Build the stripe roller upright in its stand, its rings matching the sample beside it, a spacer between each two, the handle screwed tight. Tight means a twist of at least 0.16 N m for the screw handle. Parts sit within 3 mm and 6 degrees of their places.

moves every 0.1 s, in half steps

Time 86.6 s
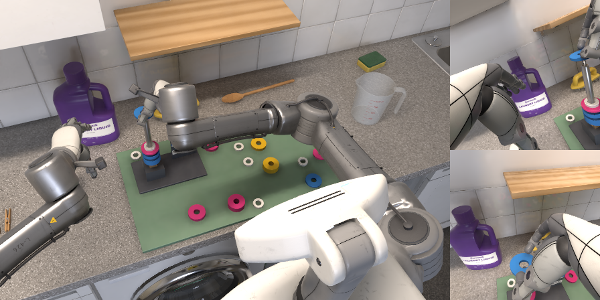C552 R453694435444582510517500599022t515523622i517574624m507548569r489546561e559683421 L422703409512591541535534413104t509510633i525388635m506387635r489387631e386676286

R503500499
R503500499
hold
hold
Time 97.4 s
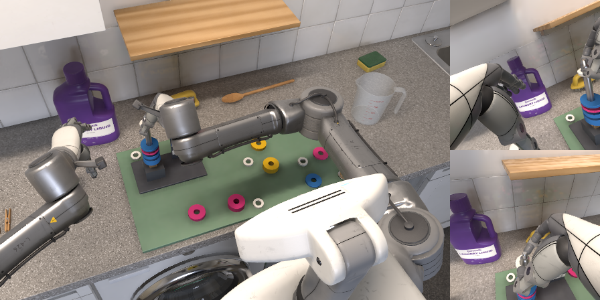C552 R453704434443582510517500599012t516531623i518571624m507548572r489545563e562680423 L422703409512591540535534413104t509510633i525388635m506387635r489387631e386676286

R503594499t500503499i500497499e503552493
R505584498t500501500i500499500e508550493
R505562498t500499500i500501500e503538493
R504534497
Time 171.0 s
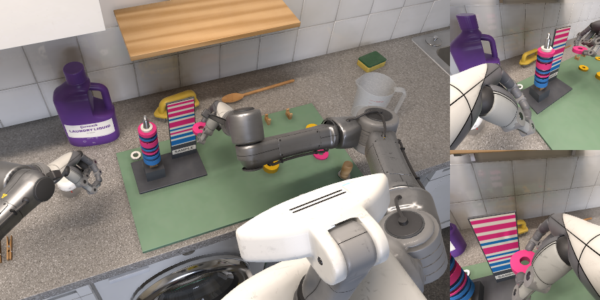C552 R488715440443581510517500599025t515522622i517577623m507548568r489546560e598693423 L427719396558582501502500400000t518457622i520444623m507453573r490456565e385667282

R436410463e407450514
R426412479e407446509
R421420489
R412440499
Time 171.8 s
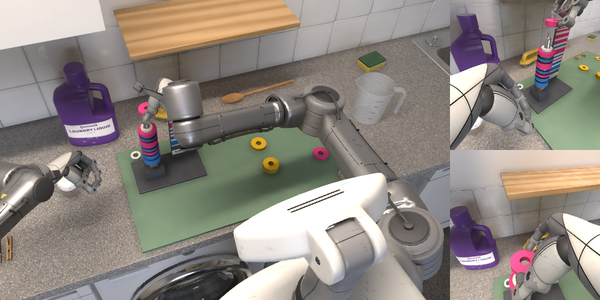C552 R454693435444582510517500598025t515522622i517577623m507548568r489546560e561678423 L427719396558582501502500400000t518457622i520444623m507453573r490456565e385667282

hold
hold
hold
hold
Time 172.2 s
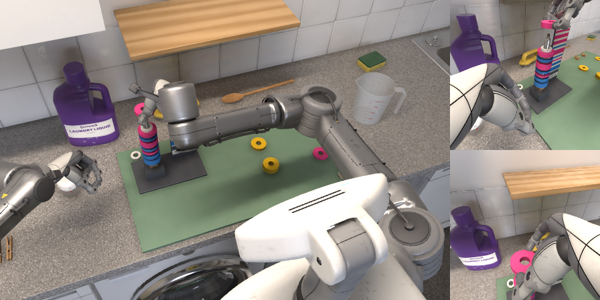C552 R453693435444582510518500598025t515522622i517577623m507548568r489546560e560678422 L428719396558582501502500400000t518457622i520444623m507453573r490456565e385667282

hold
R501500498
hold
hold
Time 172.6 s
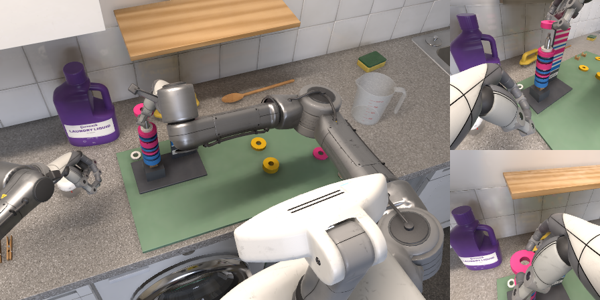C552 R453694435444582510518500598025t515522622i517577623m507548568r489546560e560678422 L427719396558582501502500400000t518457622i520444623m507453573r490456565e385667282

hold
R504506497509500500500
R502516496517500497500
R502528496514500498500
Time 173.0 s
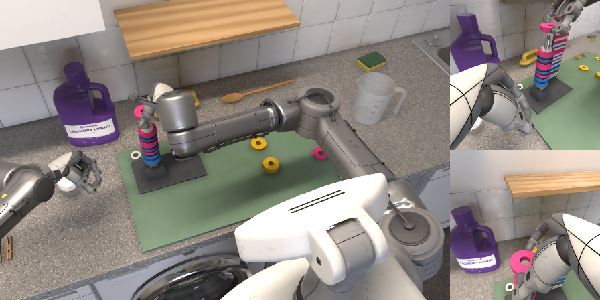C552 R453696435445582516518493598025t515522622i517577623m507548568r489546560e560679422 L427719396558582501502500400000t518457622i520444623m507453573r490456565e385667282

R504540497t501506500i501494499
R505548498t500502500i500498500
R504546500t500499500i500501500e504524497
R503534499
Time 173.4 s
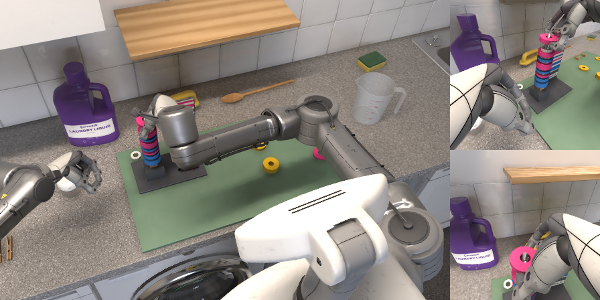C552 R453704435445582517518491598026t515521622i517579623m507548568r489546560e561684421 L427719396558582501502500400000t518457622i520444623m507453573r490456565e385667282

R503516499t500499500
Rt500499500i500500499
Rt500498502i500502500
Rt498493506i499507504m500499504r500499503
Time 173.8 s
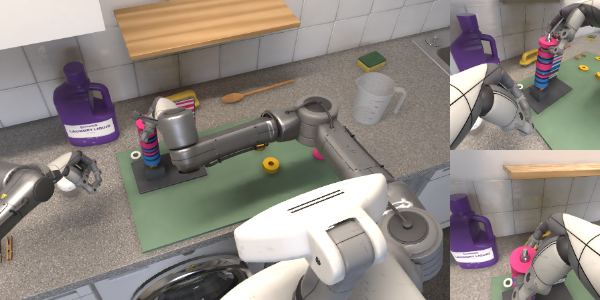C552 R453707435445582517518491598031t514518623i517581623m507548568r489546560e561685421 L427719396558582501502500400000t518457622i520444623m507453573r490456565e385667282

Rt498494505i499509506m500499507r500499506
Rt499497503i499505504m500498508r500499506
Rt500501500m500500507r500499506
Ri500498499m500500505r500499505
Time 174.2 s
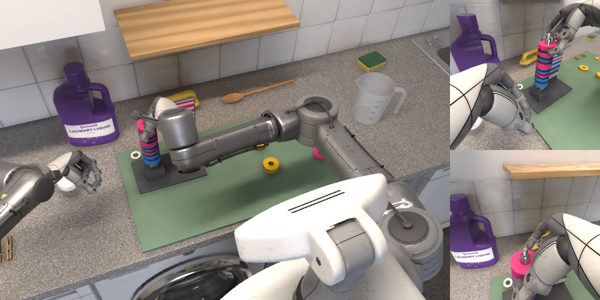C552 R453707435445582517518492598037t513514627i516588628m507547578r489544568e561685421 L427719396558582501502500400000t518457622i520444623m507453573r490456565e385667282

R504496500t500501499r500499504
Rm500500502
hold
hold
R528488491 L507510523502508505500t500501500i500500499m500500501
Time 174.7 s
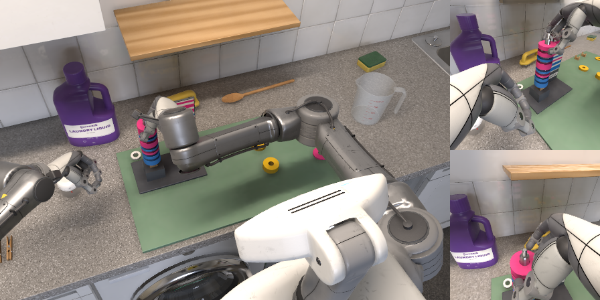C552 R453706435445582517518491598036t513514627i516587628m507547580r489543571e561685421 L427719396558582501502500400000t518457622i520444623m507453573r490456565e385667282

R558482485t500501499i500498499 L510522549504518511500t499508501i499490501m500500502r500500503
R586500492500498500500t500502501i501498500 L516532574504526515500t497517501i497480501m499500506r500501505
R600522503498496499500t500506500i501494499m500500498r500500498e591516514 L519538586507530519500t497518500i497479500r500501505
R608534511t500501499i500501500m500501500r500500501e612522511 L520542593506534520500i498487500m500500504
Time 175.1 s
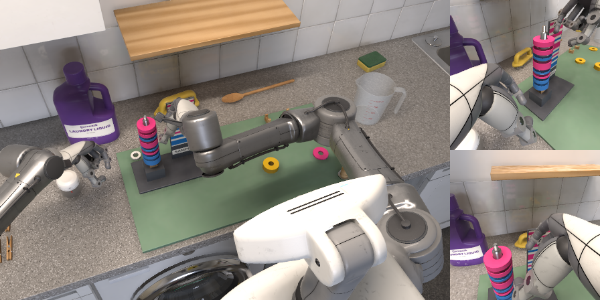C552 R468707433444582516516491598032t514517627i517584627m507547580r489543571e575688424 L429726409549587495485503401016t516472622i518426624m506453579r490457570e387676300

R610534514498496499500t500502499i500498499m500500499r499500500e616520503 L518544593508534521500
R610534516496494498500t500504499i501496499m500500497r500501498e623518496 L517544590508532521500t500501500m500500501
R611534517496494500500t500499500i500501500m500500501r500500501e629512488 L518544588508532521500
R611532519497494501500t500498499i500503500r500500501e631506480 L519542591508534521500i500501499
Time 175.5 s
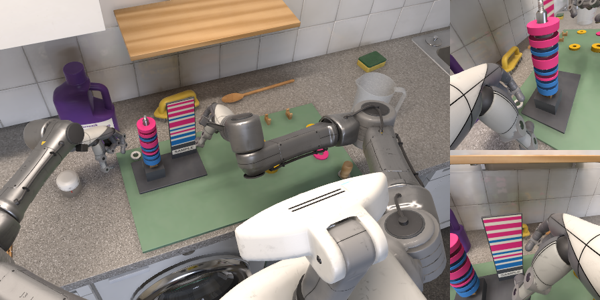C552 R491714437444582513513493599028t514520626i517581626m507547578r489544570e601691423 L432736429535593488460503408023t515477622i517421624m507453580r490457571e397684325

R611532521498494499500i499504500e631502471 L519544591508534521500
R610534525497496501500e626496462 L519552586509530519500i500501500
R608534524497496501500t500499500e625488455 L519560577507526519500
R606534523497494501500e615484448 L516562552505516513500
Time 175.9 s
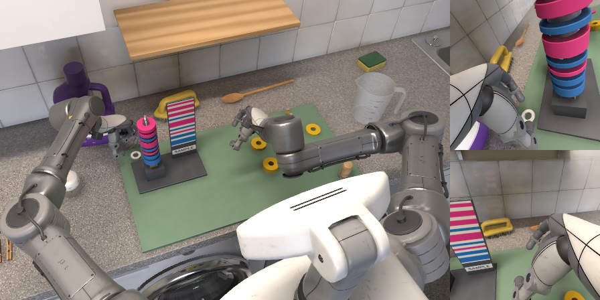C552 R514722442443582510509495599033t514517625i516585626m507547580r489544571e629690415 L435747448520597486440501420022t515477622i517423624m506453580r490457571e416688349

R606534523498494499500e610474444 L510554525
R605534521498494499500e601468439 L502532505503500504500
R603532522498496499500e593462438
R603532524497496501500e583456437
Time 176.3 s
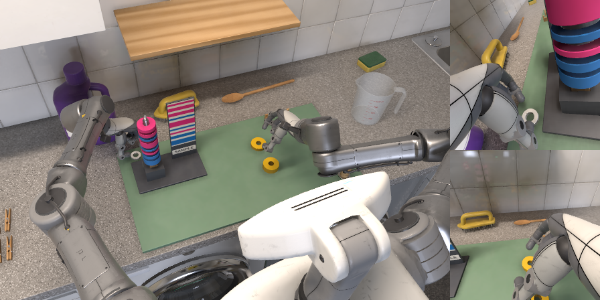C552 R534729446443582506506496600033t514516625i516585626m507547580r489544571e651683402 L437755451517598487437500422022t515477622i517423624m506453580r490457571e423691355

R605536525497496501500
R607536526497496501500
R605536525497496501500
R603536524498494499500 L499498497
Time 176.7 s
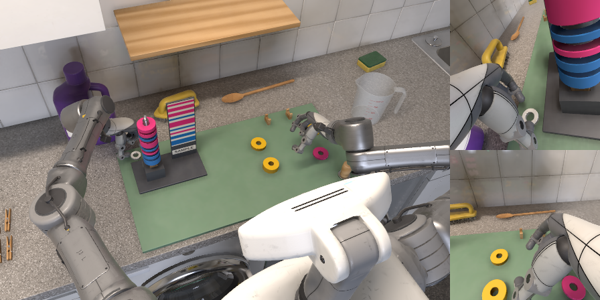C552 R559737452442582503502498600033t514516625i516585626m507547580r489544571e665674388 L437755451517598487438500422022t515477622i517423624m506453580r490457571e423691355

R603536524498494499500
R597544524497496501500 L500498496
R587552521497498501500
R556556513500498500500
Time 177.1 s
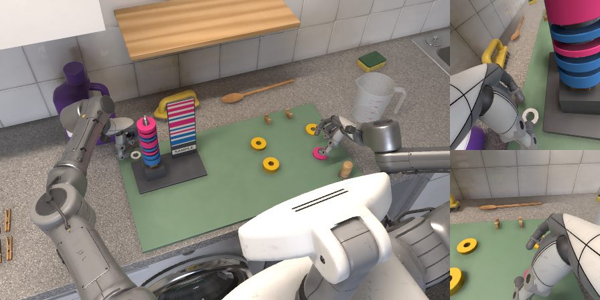C552 R580747458442582499498500600033t514516625i516585626m507547580r489544571e671670380 L437755451517598487438500422022t515477622i517423624m506453580r490457571e423691355

R525554503
R505534498
R499510497
hold
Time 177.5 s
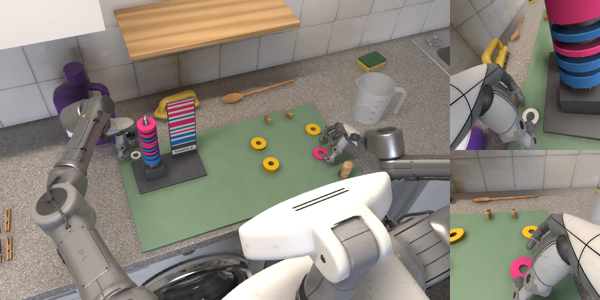C552 R583755459442582499498500600033t514516625i516585626m507547580r489544571e672677379 L437755452517598487438500422022t515477622i517423624m506453580r490457571e423691355

hold
hold
hold
R498498495
R496498494 L500496496
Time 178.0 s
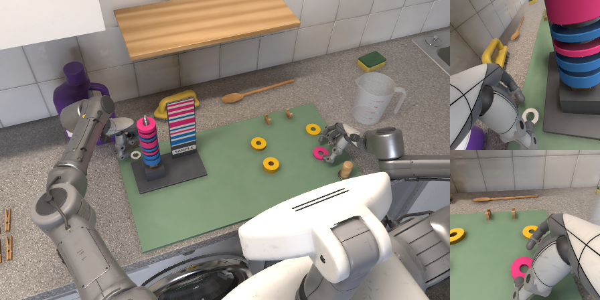C552 R583755458443582499498500600033t514516625i516585626m507547580r489544571e672677379 L437755452517598487438500422022t515477622i517423624m506453580r490457571e423691355

hold
hold
hold
L501514494
L502528492t500499500i500502500
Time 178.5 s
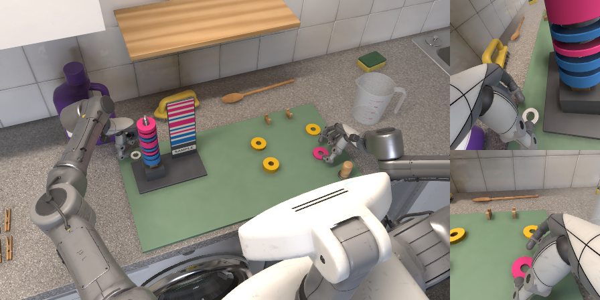C552 R583755458443582499498500600033t514516625i516585626m507547580r489544571e672677379 L437756451517598487438500422022t515477622i517423624m506453580r490457571e423691355

L501524494t501495500i501505500
L502508496i501505500
Lt501495500i501505500
Lt500496500i500505500
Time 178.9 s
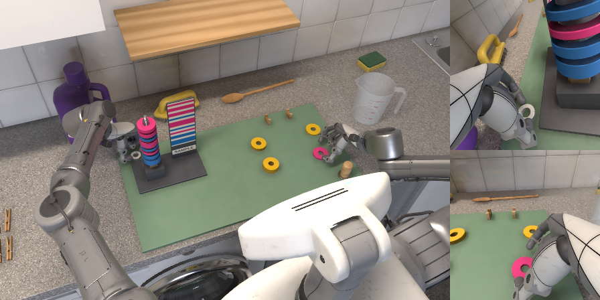C552 R583755458443582499498500600033t514516625i516585626m507547580r489544571e672677379 L437760451517598487438500422015t516472622i518428624m506453580r490457571e424693355

Lt501496500i500505500
Lt500501500i500501500
Lt500497499i500503498m500500499
Lt500495499i501505498m500500497r500499498
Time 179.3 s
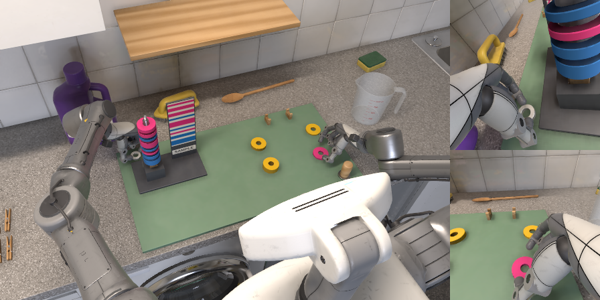C552 R583755458443582499498500600033t514516625i516585626m507547580r489544571e672677379 L437759451517598487438500422013t516471622i518430624m507453580r490457571e424693355

L500498496t500495499m500500496r500500497
L500494496t501494498i501506498r500500497
L500488496t500495499i500504499m500500497r500500497
L501468494t500496499m500500497r500500497
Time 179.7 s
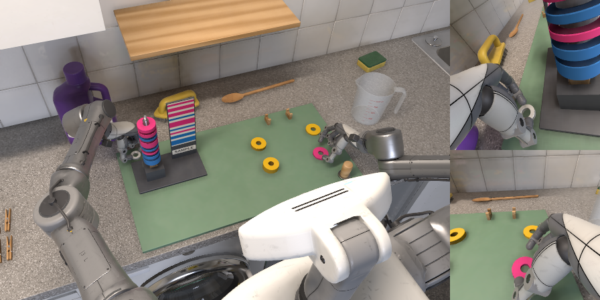C552 R583755458443582499498500600033t514516625i516585626m507547580r489544571e672677379 L437759451517598487438500422013t516471622i518430624m507453576r490456567e424693355

L500446491m500500497r500499497
L497418483500496500500m500499498
L494400475500494500500t500496499e452452466
L493390468500492500500t500495499i501505498m500499498r500499499e449442463
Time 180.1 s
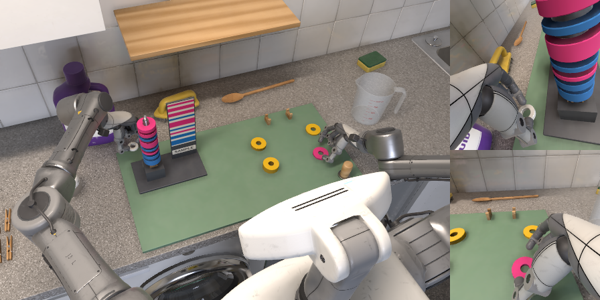C552 R583755458442582499498500600033t514516625i516585626m507547580r489544571e672677379 L437746449516598487439500421013t516471622i518430624m507453573r490455565e415686349

L496388465500490500500t500494499i501506498r500499498e454442465
L499388464499490497500t500494498i501507497m500500497r500499498e462446464
L503390461499490497500t500493498m500500497r499499498e466446464
L508392460499490497500t500492498i501508497r499499498
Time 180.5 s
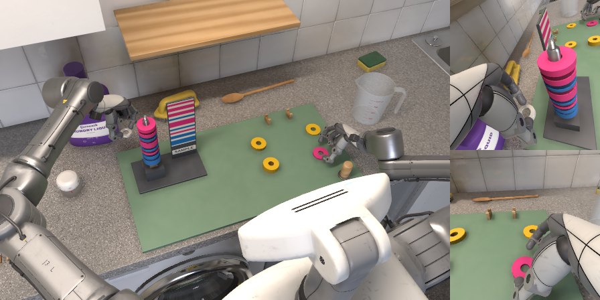C552 R583755458442582499498500600033t514516625i516585626m507547580r489544571e672677379 L436720442517598489446500416013t516471622i518430624m507452569r489454562e405674340

L516394457498490499500t500492498
L528400464498490499500t500492498
L539406478500488500500t500492498m500499499
L546426495501488498500
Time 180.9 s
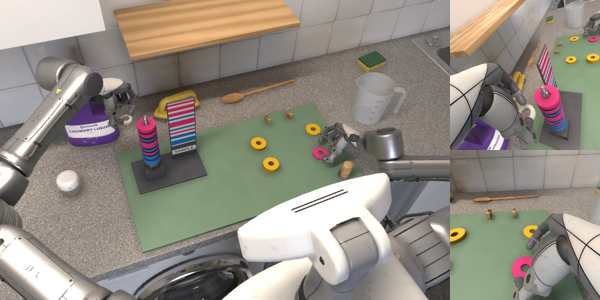C552 R583755458442582499498500600033t514516625i516585626m507547580r489544571e672677379 L442699435518598491453500412013t516471623i518430624m507452568r489453561e401663334

L550450506499488497500e513468515
L551480500498492499500
L548502487500494500500t500493498i501507497r500500499
L530506483t500494498i501506498
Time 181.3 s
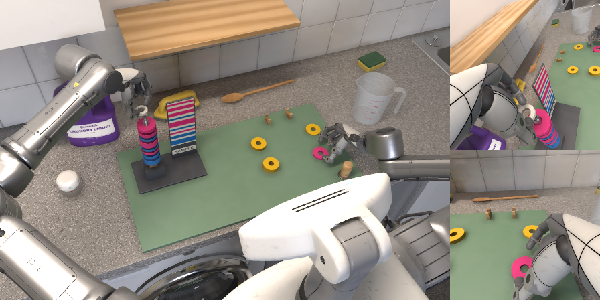C552 R583755458442582499498500600033t514516625i516585626m507547580r489544571e672677379 L452693436518598491458500409014t516471623i518430624m507451568r488453561e402659335

Lt500493498i501507497
Lt500494498i501506498
Lt500496499i501503499m500501501r500500501
Lt500496499m500501503r500501502
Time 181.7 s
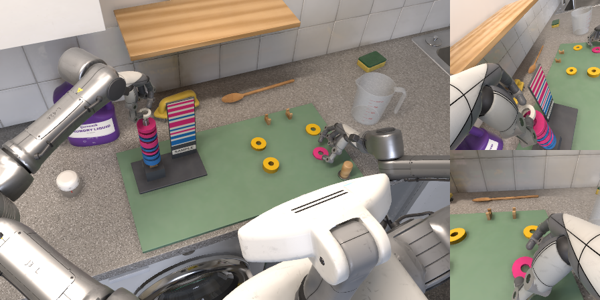C552 R583755458443582499498500600033t514516625i516585626m507547580r489544571e672677379 L454694434519598492459500409014t516471622i518430624m507451568r489453560e402659334

Lt500496499r501501503
L498506495501500498500t500496499m500500503
L496522494
L495534496501500498500t500498499i500502499m500500501
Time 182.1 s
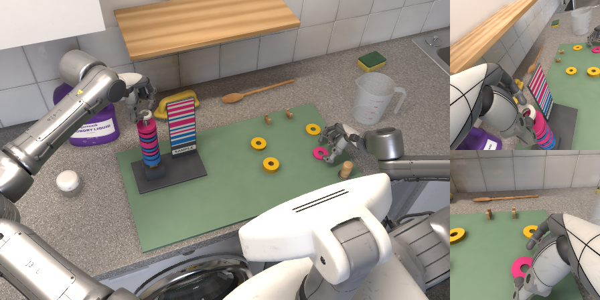C552 R583755458442582499498500600033t514516625i516585626m507547580r489544571e672677379 L454696434520598492459501409013t516470622i518430624m507452571r489454563e401660334

L497538496t500501500i500501500m500500499r499500499
L499530497501500498500i500499500
L500514496t500501500
L498506495t500501500i500498500
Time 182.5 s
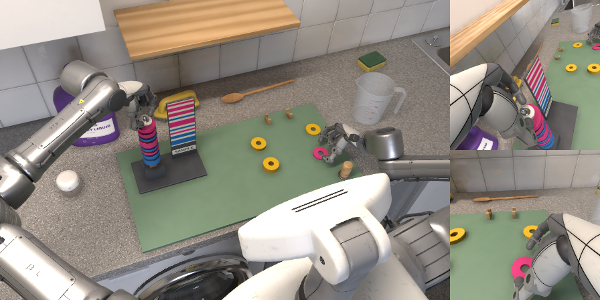C552 R583755458443582499498500600033t514516625i516585626m507547580r489544571e672677379 L454702434521598492459501409015t516472622i518430624m507452571r489454562e400664334

Lt500502500i500498500
Lt499505500i499494500
Li499494500m500501504r501501504
Lm500500506r501501506
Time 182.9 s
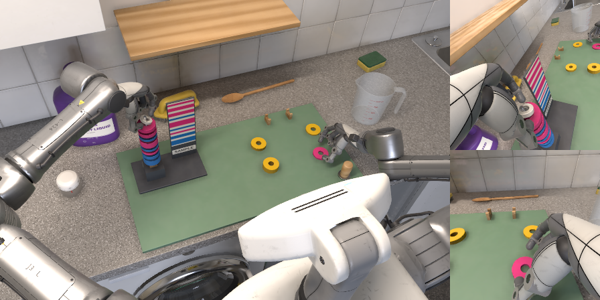C552 R583755458443582499498500600033t514516625i516585626m507547580r489544571e672677379 L454703434521598492459501409021t515476622i518424624m507452571r489455563e400664333

L500498496t500501500m500500506r500501506
L505500494m500500505r500501505
L512502488m500501504
L514502484
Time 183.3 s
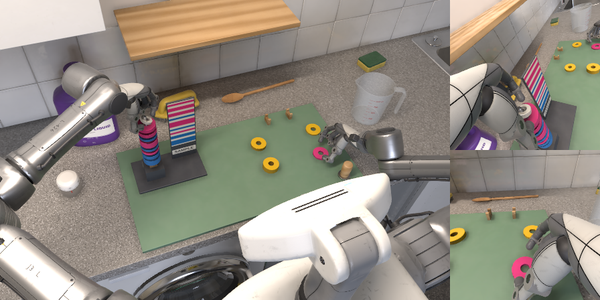C552 R583755458443582499498500600033t514516625i516585626m507547580r489544571e672677379 L455703433521598492459501409023t515476622i517422624m507453579r489456570e400664333

L510502483r500500501
L504500486
L498500490
L496500494
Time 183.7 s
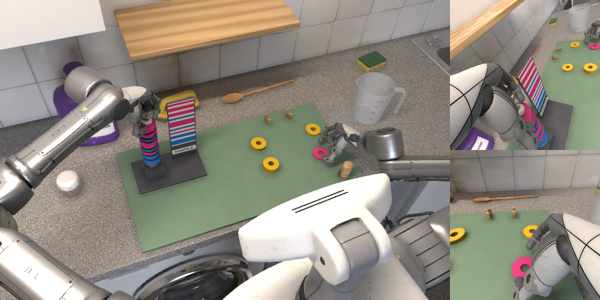C552 R583755458442582499498500600033t514516625i516585626m507547580r489544571e672677379 L456703431520598492459501409023t515476622i517422624m507453580r489456571e399664332

L496498494
L496496494
L495494496m500499501
L497492496
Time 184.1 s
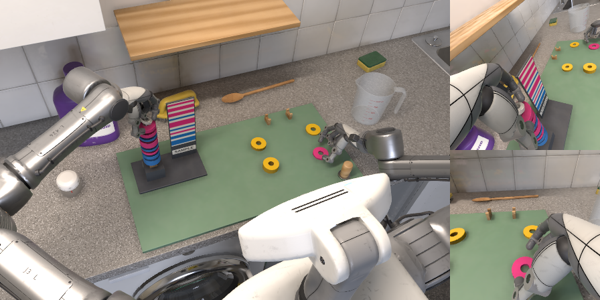C552 R583755458443582499498500600033t514516625i516585626m507547580r489544571e672677379 L456703431521598492459501409023t515476622i517422624m507453580r489456571e399664331

L497492496
L499492497
L499492497m500501500
hold
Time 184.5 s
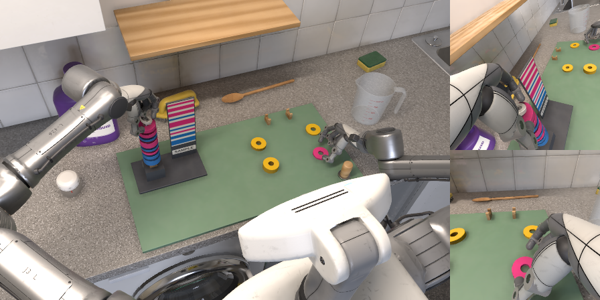C552 R583755458443582499498500600033t514516625i516585626m507547580r489544571e672677379 L456702431521598492459501409023t515476622i517422624m507453581r489456571e399664331

L504498497
L504500500
L506498501
L504498500
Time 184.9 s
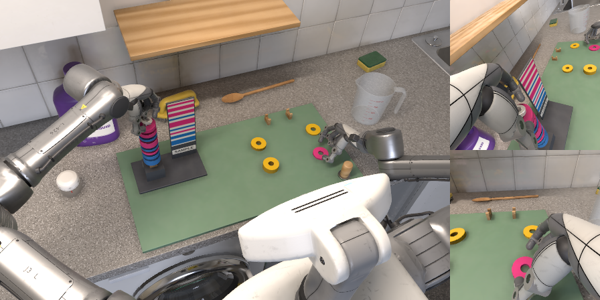C552 R583755458443582499498500600033t514516625i516585626m507547580r489544571e672677379 L457702431521598492459501409023t515477622i517422624m507453581r489456571e400664332

hold
hold
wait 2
L498504495
L495510491
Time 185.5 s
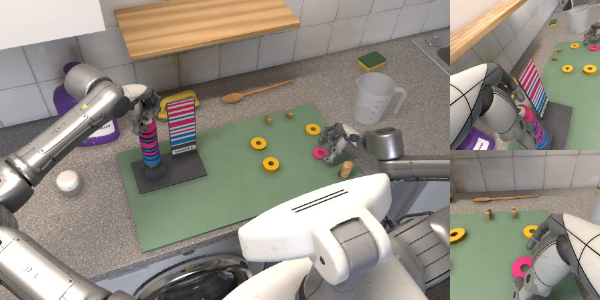C552 R583755458443582499498500600033t514516625i516585626m507547580r489544571e672677379 L457702431521598492459501409023t515477622i517422624m507453581r489456571e400664332

L493508490
L493502492
L494500495
L494500495m500499499
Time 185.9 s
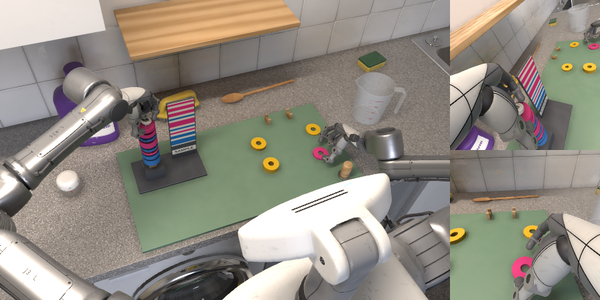C552 R583755458443582499498500600033t514516625i516585626m507547580r489544571e672677379 L456703430520598492459501409022t515477622i517422624m507453581r489456571e399665331

L495498496
L497494496
L497492496
L497492496
